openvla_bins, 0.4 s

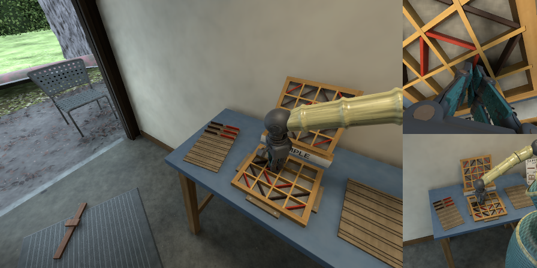R 304 127 720, 24 72 65, -12 -64 76, 5. Base. Camera 609, -4 -77 -64

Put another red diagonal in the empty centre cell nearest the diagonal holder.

128 128 128 126 128 128 46 128 128 128
